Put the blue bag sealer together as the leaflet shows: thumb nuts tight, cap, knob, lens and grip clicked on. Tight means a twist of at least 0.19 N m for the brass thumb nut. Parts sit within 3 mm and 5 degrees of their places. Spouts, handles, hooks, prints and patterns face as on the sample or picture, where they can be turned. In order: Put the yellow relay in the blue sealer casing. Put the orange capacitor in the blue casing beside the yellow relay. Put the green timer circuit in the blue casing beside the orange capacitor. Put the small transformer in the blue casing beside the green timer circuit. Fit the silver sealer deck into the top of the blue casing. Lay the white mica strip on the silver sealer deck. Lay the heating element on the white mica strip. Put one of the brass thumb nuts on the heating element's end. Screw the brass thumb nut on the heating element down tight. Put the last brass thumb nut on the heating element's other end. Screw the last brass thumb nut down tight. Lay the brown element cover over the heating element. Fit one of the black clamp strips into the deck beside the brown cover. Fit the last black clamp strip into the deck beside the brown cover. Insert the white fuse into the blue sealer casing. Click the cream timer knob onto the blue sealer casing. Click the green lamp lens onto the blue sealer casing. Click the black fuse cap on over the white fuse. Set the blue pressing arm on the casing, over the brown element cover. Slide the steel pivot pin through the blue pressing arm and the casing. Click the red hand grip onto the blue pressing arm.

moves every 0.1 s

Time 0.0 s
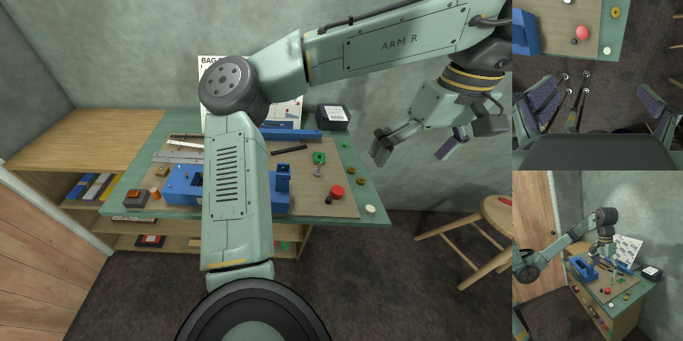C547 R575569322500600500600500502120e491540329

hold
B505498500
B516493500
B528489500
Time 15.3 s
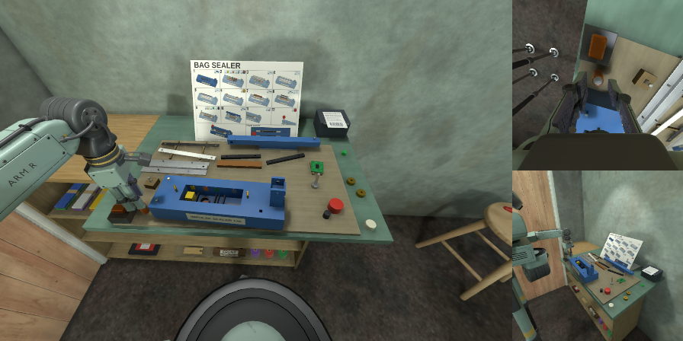C547 R418610331500600500478500597035e410555241

R500510500
R500512501
R501511501
R501509500
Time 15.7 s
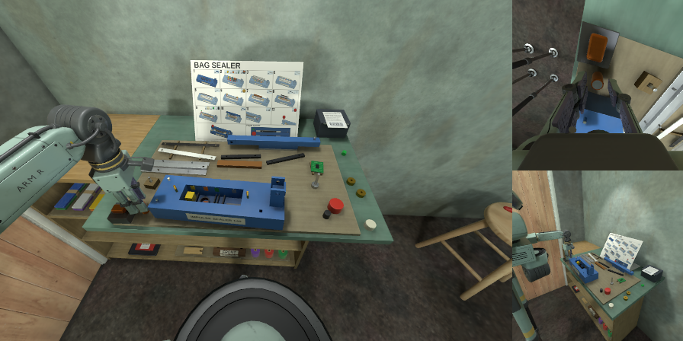C547 R418615331500600500478500597035e410558241

R500506499
hold
hold
R500500500500500501481
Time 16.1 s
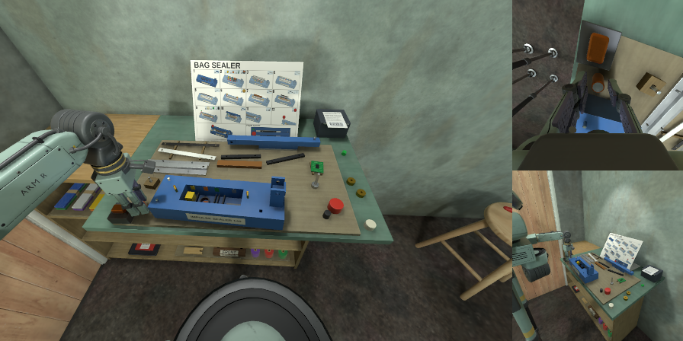C547 R418616331500600500478500597035e410559241

hold
hold
hold
hold
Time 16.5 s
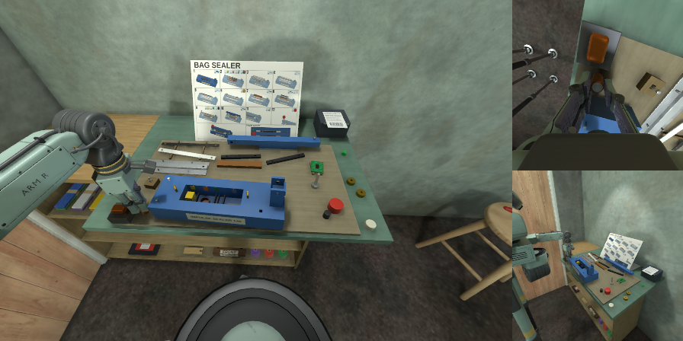C547 R418616331499600500478500597020e410558241

hold
hold
R500500500500500500494
hold
hold
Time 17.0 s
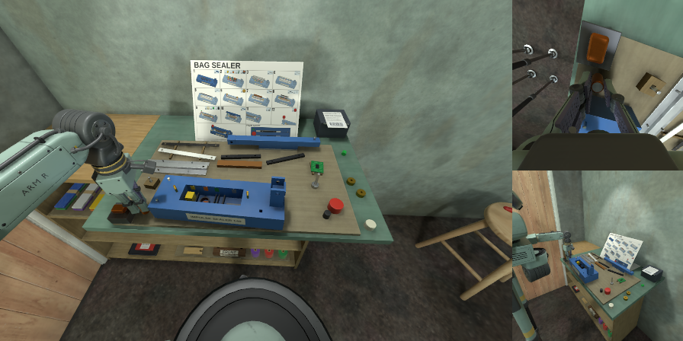C547 R418616331499600500478500597019e410559241

hold
hold
R500489500
R501478501500502500500e503487500
R505466501500507500500e504483502
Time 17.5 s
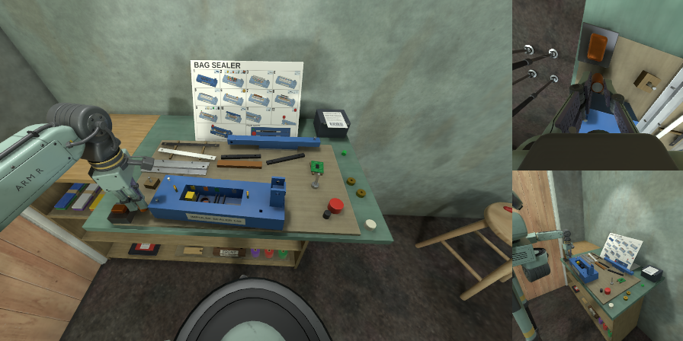C547 R419612331499600500479500598019e410556241

R511460501500513500500e505482504
R518465502500522499500e503488506
R524475503500531499500e501495509
R528484504499536500500
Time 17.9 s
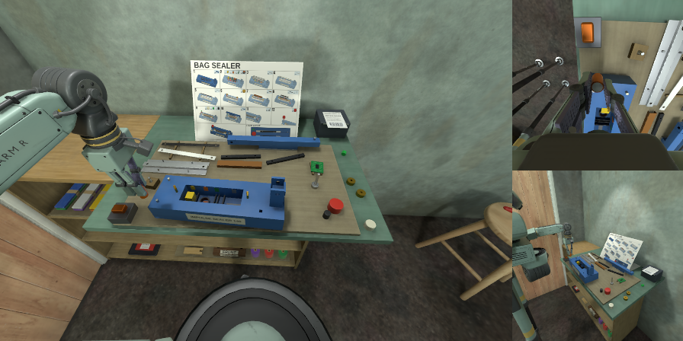C547 R426597331500600501510499599019e411551243

R531489504499538500500
R530490503500538500500
R530491503500538499500e499503514
R530493504500538499500e501497514
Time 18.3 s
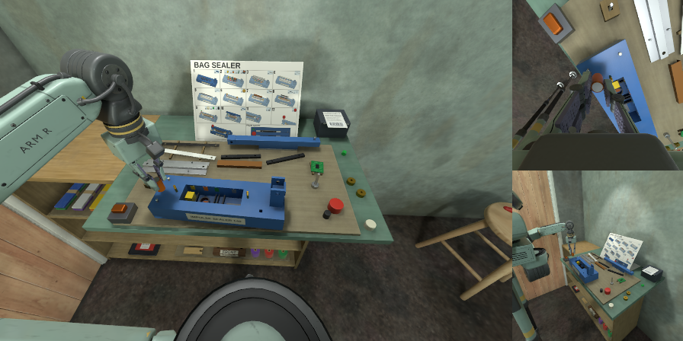C547 R439592333500600500563500578019e411552249

R531497504500538500500e503491512
R531505503500539500500e501498514
R530513503500538500500e498510517
R528519504500536499500e496519519
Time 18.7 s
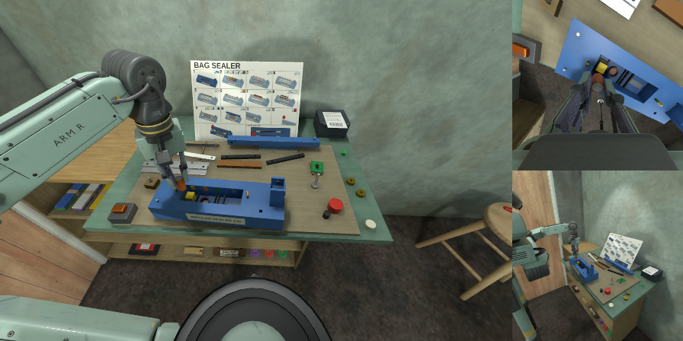C547 R452594334499600501595500531019e411553256

R526522503500534499500e497519518
R520523502500526500500
R515521501500518500500
R507516501500509500500
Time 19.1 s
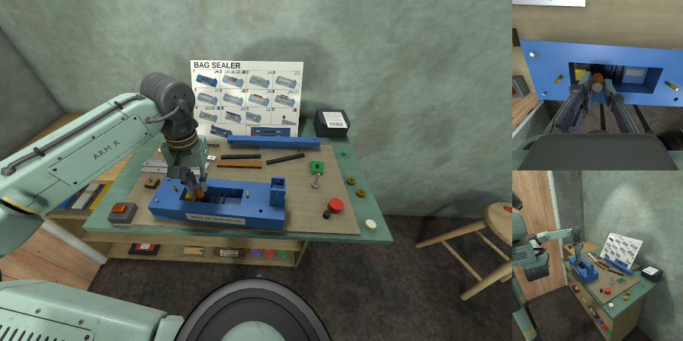C547 R461604335500600500600500491019e410560262

R502511501500504500500
R500505500
hold
hold
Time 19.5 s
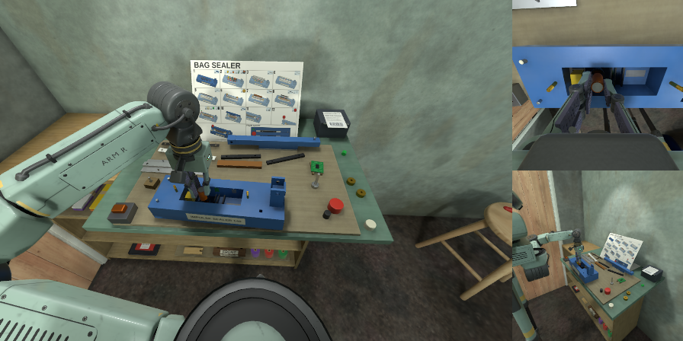C547 R462607335500600500599500487019e410562263

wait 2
R500501500
R500502500
R500504500
R500505500
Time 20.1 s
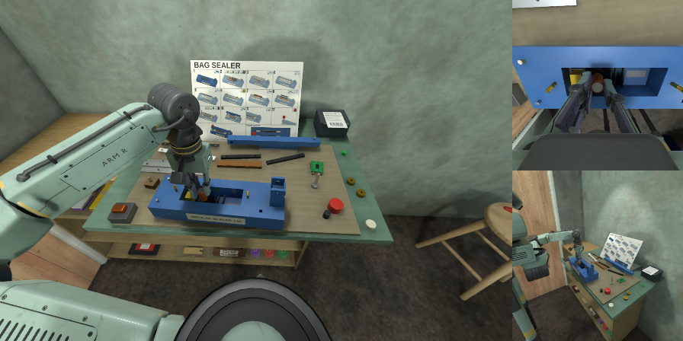C547 R462608335500600500599500487019e410562263

R500505500
R500505500
R500505500
R500505500
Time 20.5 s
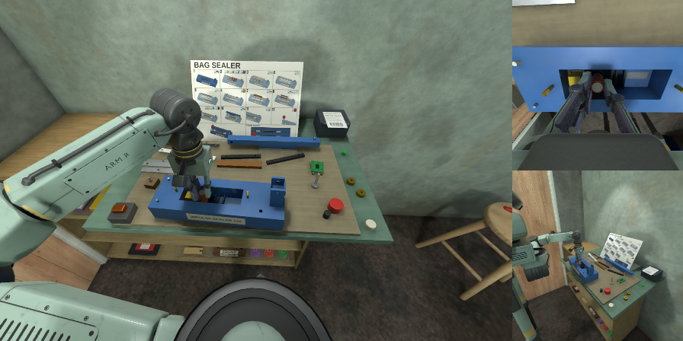C547 R462610335500600500599500487019e410564263

R500505500
R500505500
R500505500
R500504500
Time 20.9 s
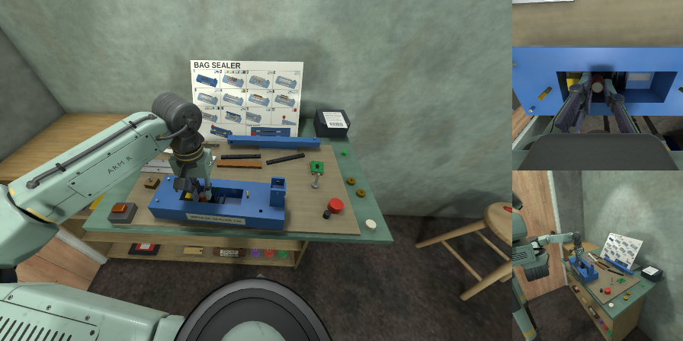C547 R462612335500600500599500487019e409565263

R500503500
R500502500
hold
hold
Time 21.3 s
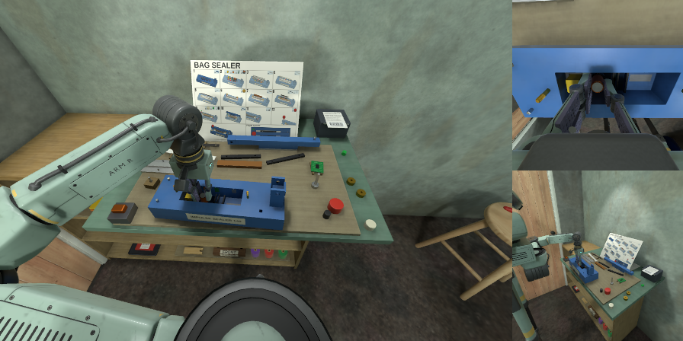C547 R462613335500600500599500487019e409565263

R500500500500500500510
R500500500500500500505
hold
hold
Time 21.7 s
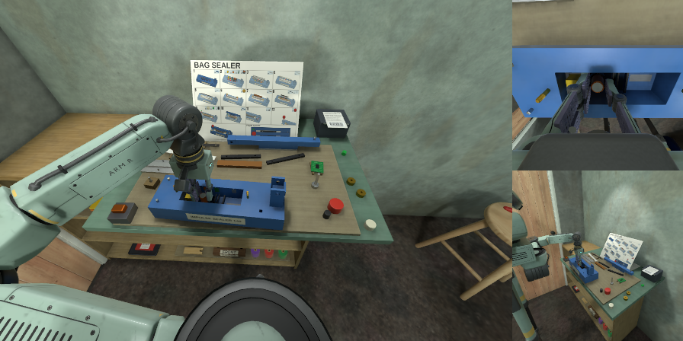C547 R462613335500600500599500487024e409565263

R500499500
R500490500
R502480500500499499500e503486501
R508473503500496498500
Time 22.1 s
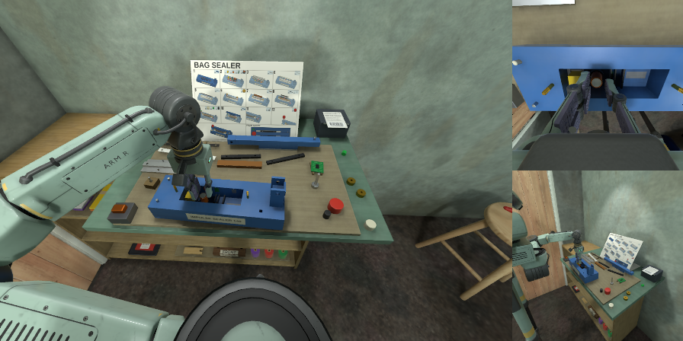C547 R463607335501600500599499489024e410563263

R516471508499492497540
R530477514498485495540
R543484520497479493540e513483535
R550490523496476492500e516483538
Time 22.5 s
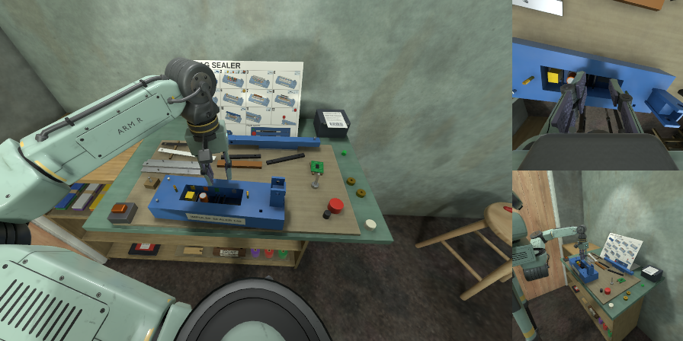C547 R478598342509600498599491514042e414555273

R552494524495475492500e518486539
R552496525495474492500e519489538
R552498525494474492500e520492536
R553503524493475491500e521496535
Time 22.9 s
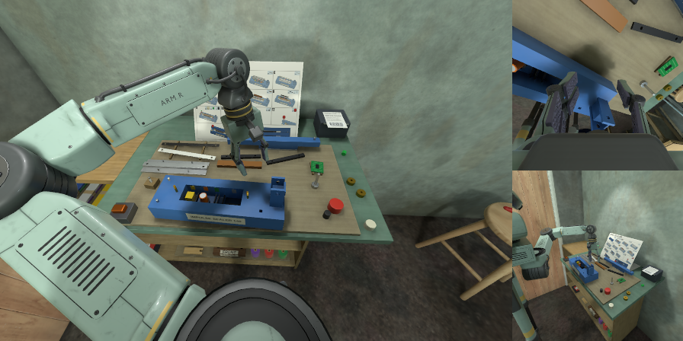C547 R501597352522597494585484551065e423550290

R553508525493475491500e522500535
R552512525492475492500e523502534
R552516524491475492500e524505533
R551518524490476493500e525507532
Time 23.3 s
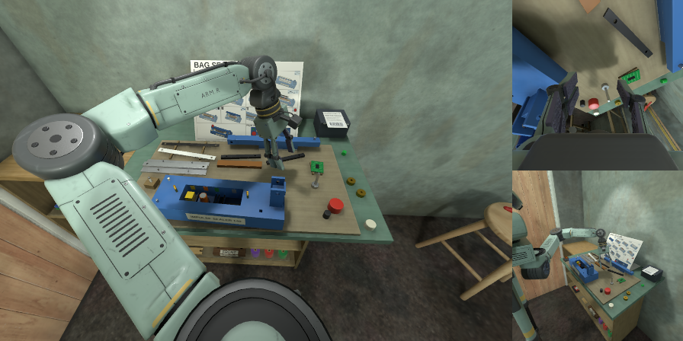C547 R524602362535593491558486580065e434550305

R551518524489476493500e527510532
R550517524489477493500e527511529
R545517522490479494500e525512525
R534518516492485495500e519512519
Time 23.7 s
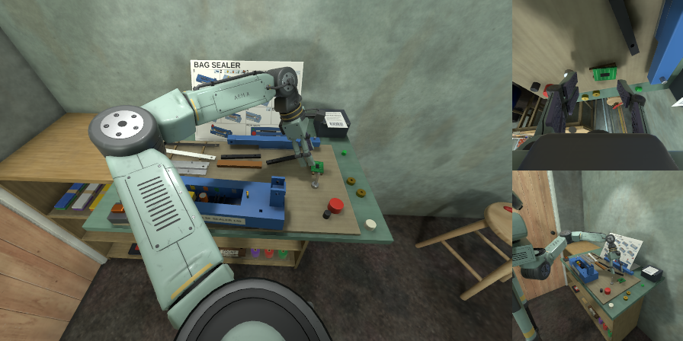C547 R545609371546588488529497596065e446554318

R522519510495490497500
R511516506498494498500
R504511503
hold
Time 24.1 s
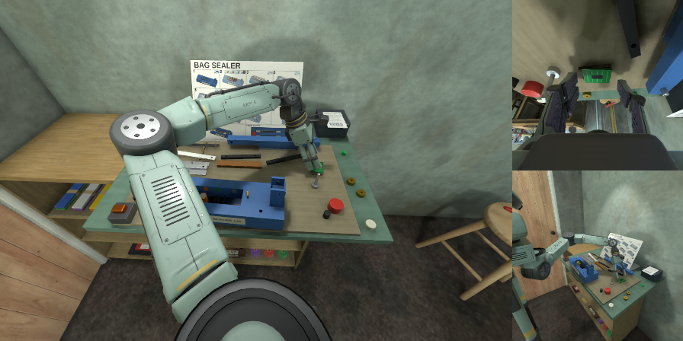C547 R549615373549587489522500598065e450558322

hold
hold
R499505500
R499510499
R500512499500501500500
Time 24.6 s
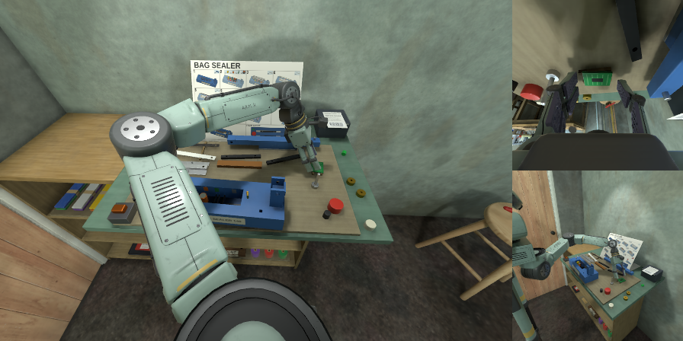C547 R549617373549587489522500598065e449559322

R500510500
R500507500
R500505500
hold
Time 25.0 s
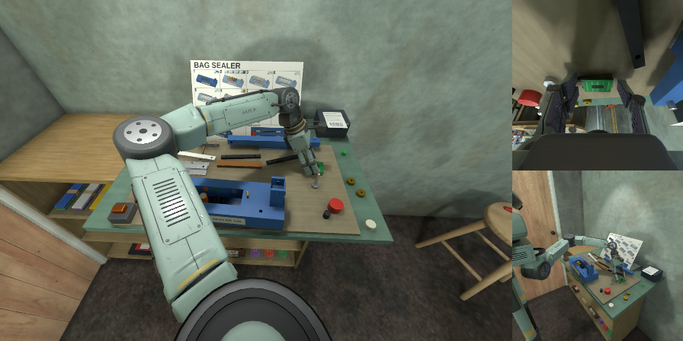C547 R549620373549587489523500597065e449561322

hold
R500500500500500500483
hold
hold
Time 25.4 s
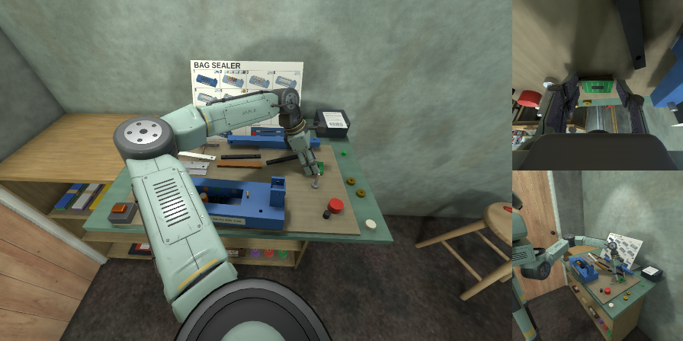C547 R549621373549587489523500597059e449561322

hold
hold
hold
R500500500500500500494
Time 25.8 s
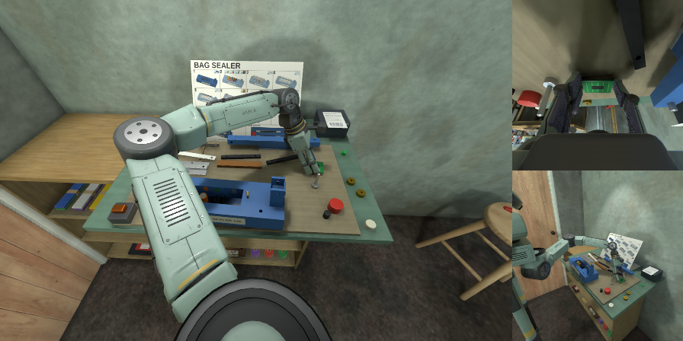C547 R549621373549587489523500597052e449561322

hold
hold
hold
hold
R499490499501500501500
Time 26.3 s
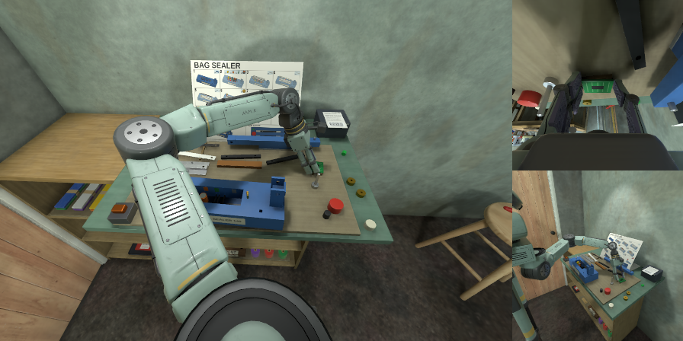C547 R549620373549587489523500597052e449561322

R498482499504501503500
R494481496510504509500e503470493
R491486493516507515500e504466491
R488492491520509521500e505475494
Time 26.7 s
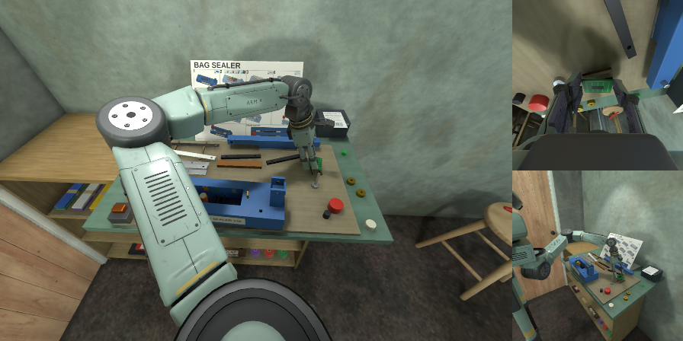C547 R546613371533594503531486594052e450551320

R486498491522510525500e506487499
R486500491521510526500e509493503
R486499490520510527500e512499507
R486499491519510528500e516505512
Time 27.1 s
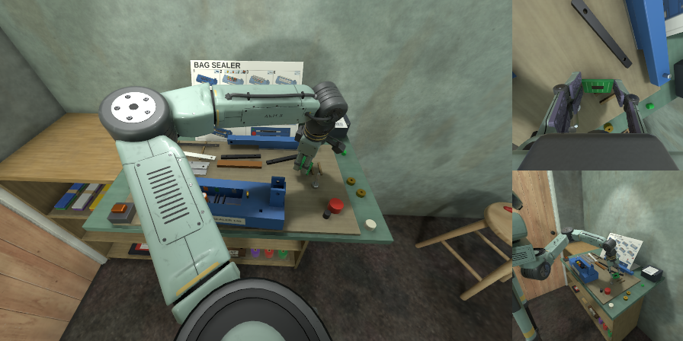C547 R539613367498595532553474581052e453547320

R486499491519510529500e521507515
R486499490517509530500e527499514
R486499489516508532500
R486499490515507531500
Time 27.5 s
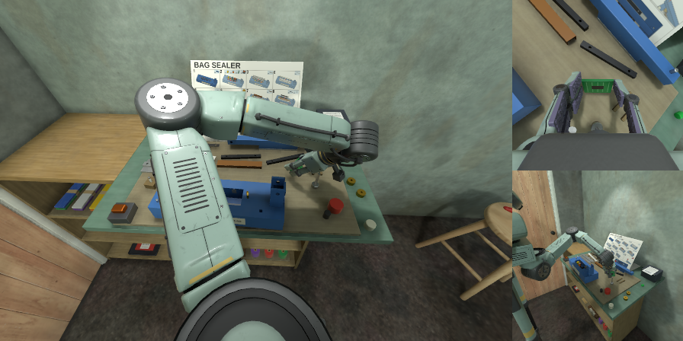C547 R533612363466575557573483566052e464546325

R487499490514506530500
R489502492510504525500
R492505494507502519500e532496507
R495508496504501511500e521500505
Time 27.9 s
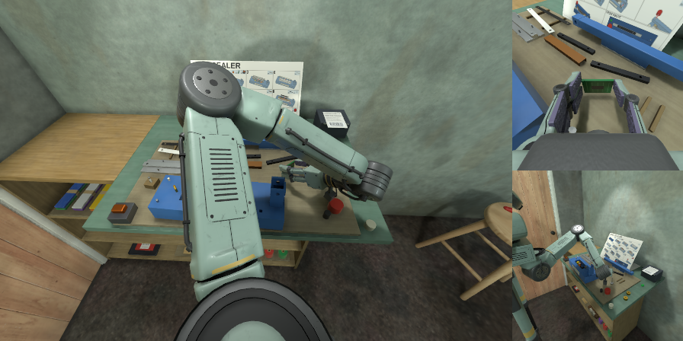C547 R529614360449551570580499560052e479541328

R498508498502500505500
R500506500
hold
hold
hold
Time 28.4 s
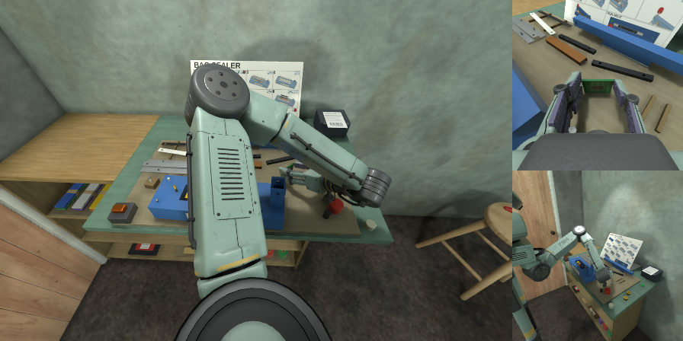C547 R529615360448549570580500560052e482542329

hold
R500501499
hold
R500502500
R500503500
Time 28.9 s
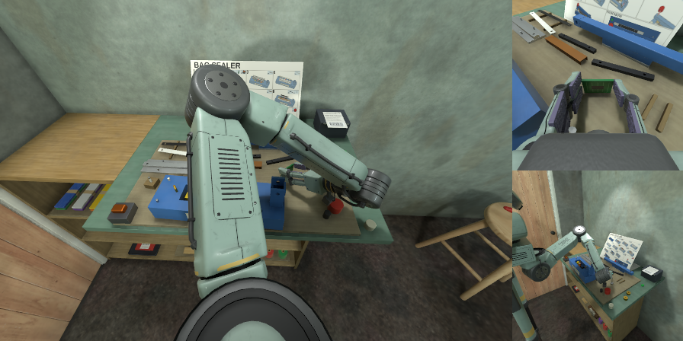C547 R529616359448549570580500560052e482543330

R500503500
R500502500
hold
hold
R500500500500500500515
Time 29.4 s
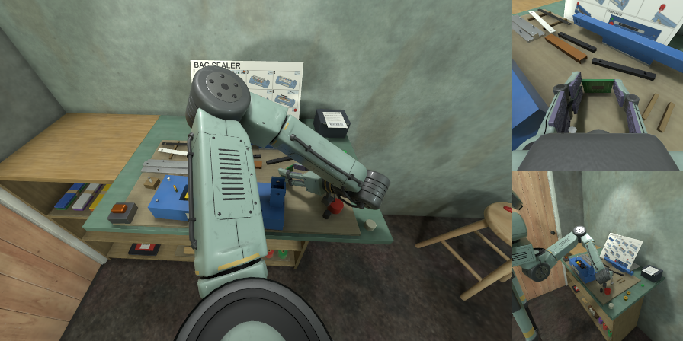C547 R529617359448549570580500560052e483543330

hold
hold
hold
hold
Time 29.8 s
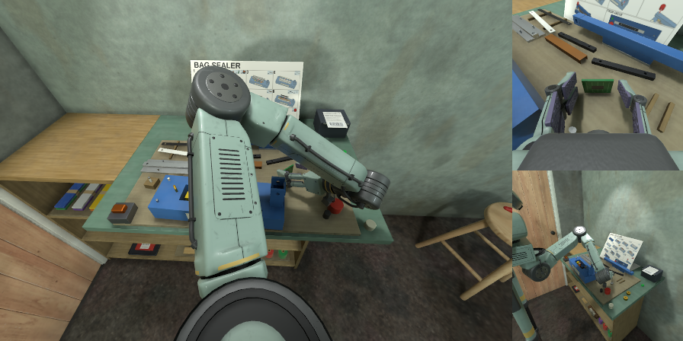C547 R529617359448549570580500560067e483543330

hold
R500494500
R500485500
R500479500496502501500
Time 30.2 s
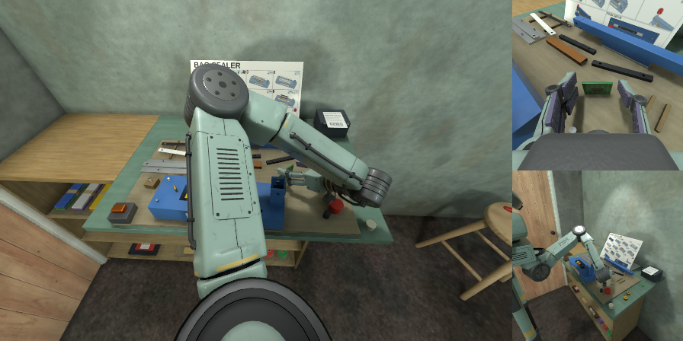C547 R529614359448549570580500560067e482542329

R499480501490505502500e486481487
R498485502483509504460e479485487
R498492502476514505460e469503492
R498497502471518506460e465511493
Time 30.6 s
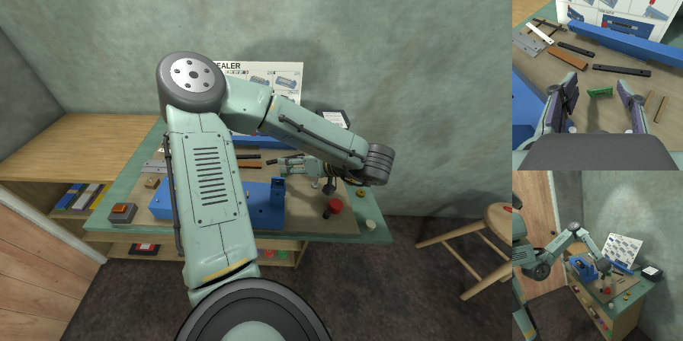C547 R528607360453562563587518547062e472538325

R498500503471521505460
R498499503472522504461
R498499503472524502500
R498499502473526501500
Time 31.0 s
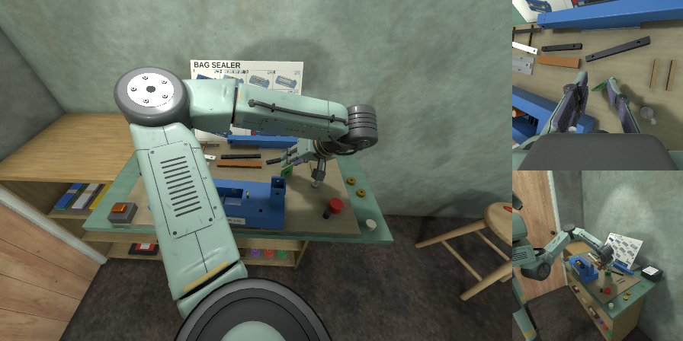C547 R527607361467583544594535505028e460542321

R498499502475527499500e479512494
R498499502477528498500
R498499502478528496500
R499499503479529494500
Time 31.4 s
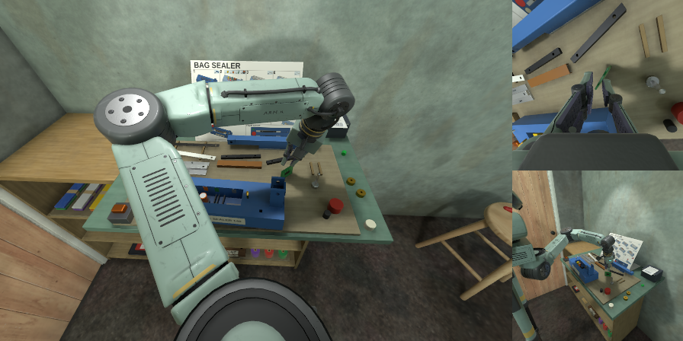C547 R527606362483596522586525455015e451549320

R498499502482528493500e491514499
R498501502485525493500
R499504501489520494500e495513501
R500508501493513496500e497512502
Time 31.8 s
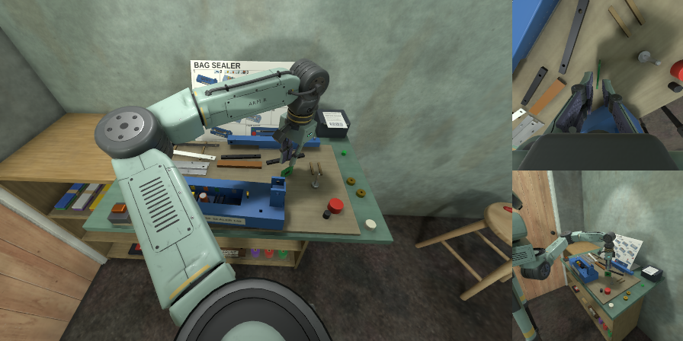C547 R526607363498600503564503424015e448556320

R500509500497506498500e498508501
R500507500499502499500
hold
hold
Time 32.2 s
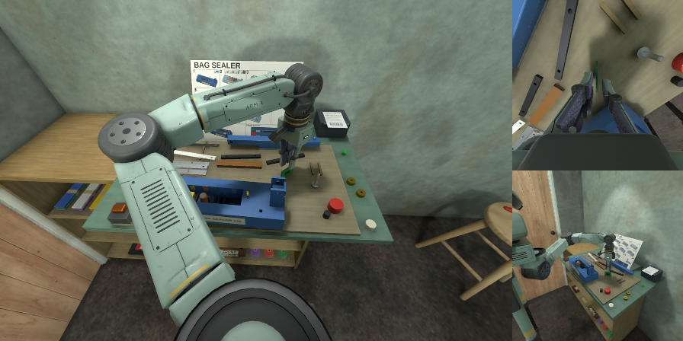C547 R526609363500600499560500420015e447558320

hold
R500505500
R500510500
R499512500
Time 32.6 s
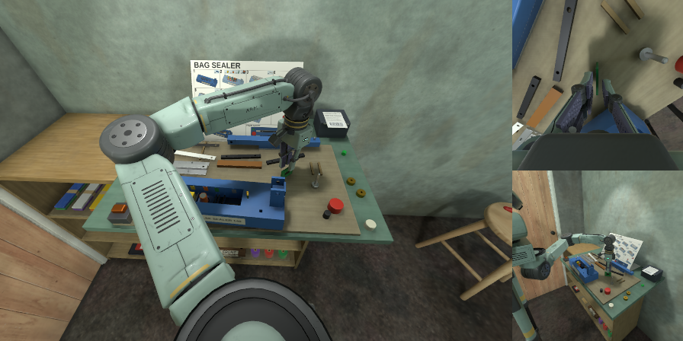C547 R526612363500600500560500420015e447559320

R499511500
R500509500
R500506500
hold
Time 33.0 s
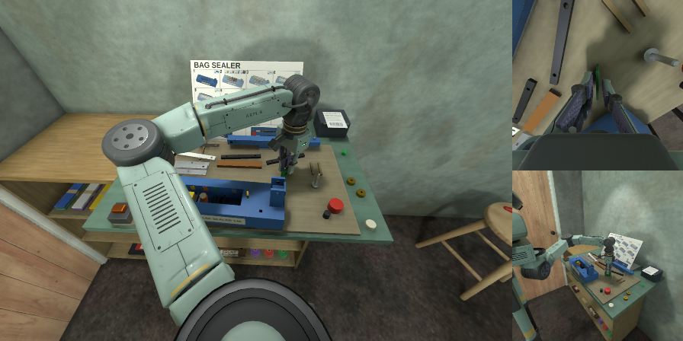C547 R526616363500600500560500420015e446562321

hold
R500500500501500500485
hold
hold
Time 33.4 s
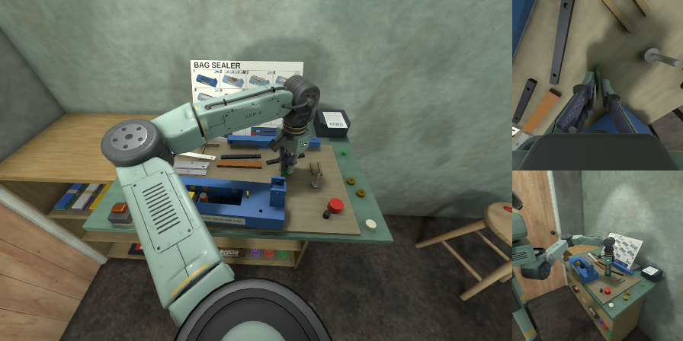C547 R526616363500600500560500420008e446562320

hold
hold
hold
hold
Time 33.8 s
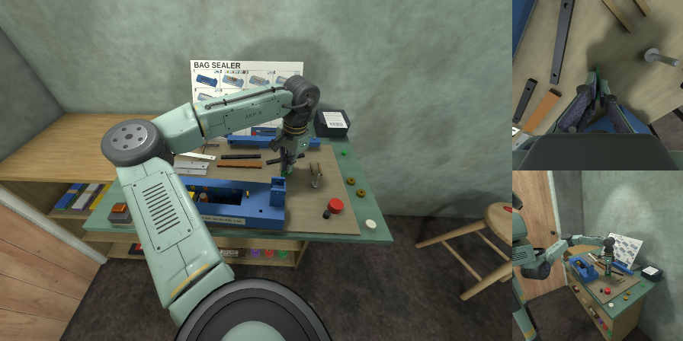C547 R526616363500600500560500420003e446562320

hold
hold
hold
R499491500500499500500
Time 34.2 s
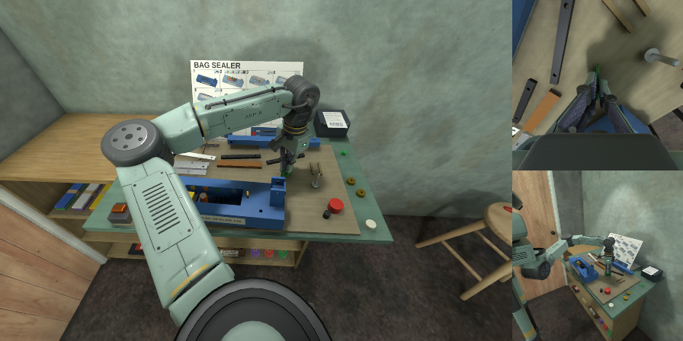C547 R526615363500600500560500420003e446562320

R496481498500498500500e499488496
R484474491500493500500e488484486
R470470484500488500500e477483476
R460470478499484500500e470485468
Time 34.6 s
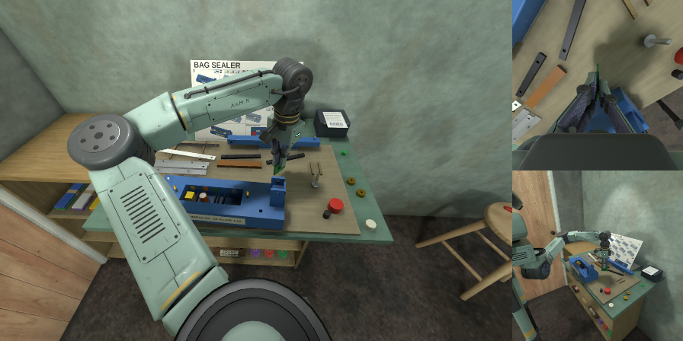C547 R517603358500600501570501429003e441556314

R456474475499482500500e468486462
R451481473499480500500
R448487472499478500500
R447494471499478500500e468498448
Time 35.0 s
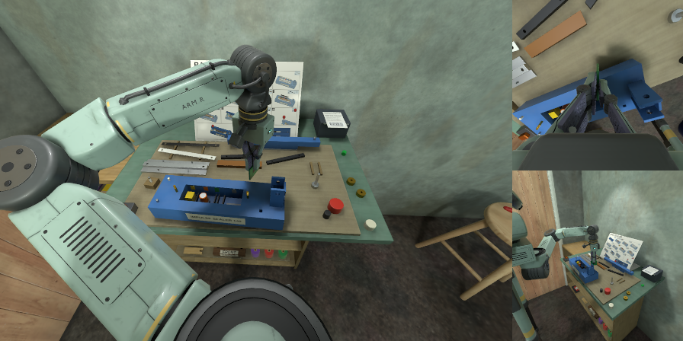C547 R495596347500600501588500453003e426552296

R447498471499478501500
R450499472499479501500
R456500476499482500500
R465505481499486500500e487505462
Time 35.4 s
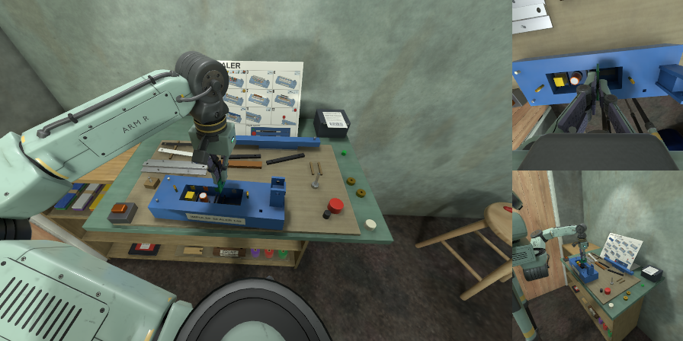C547 R475596336500600500598500480003e415553274

R476509487499490500500e492503472
R488509494500494501500e496503486
R495508498e498503495
R499505499
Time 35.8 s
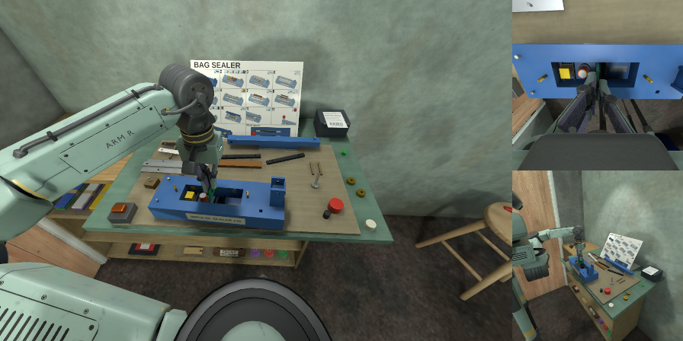C547 R470599334499600500599501488003e412555266

hold
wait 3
R501501501
R501502501
R500504500
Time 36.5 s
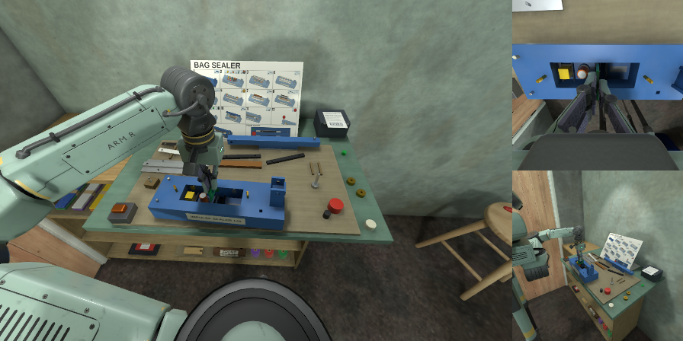C547 R470600334500600500599501488003e412555267

R500505499
R500505500
R500505500
R500506500
